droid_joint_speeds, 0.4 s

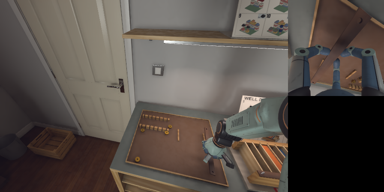R joints 6 27 117 2 27 -93, 438 -51 918, 6 0 -100, 8 100 0, 25, tips 0 -24 132, 16 11 131, -15 11 131. Torso joints 307. Base. Camera 55 229 1574, 78 18 -60, 22 -98 0

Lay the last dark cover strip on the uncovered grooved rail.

[0.15, -0.21, -0.25, 0.00, 0.48, 0.24, 0.93, 0.000, 0.000, 0.000, 0.002, -0.003, -0.002, -0.001, -0.003, -0.001, 0.000, 0.000, 0.000, 0.000]
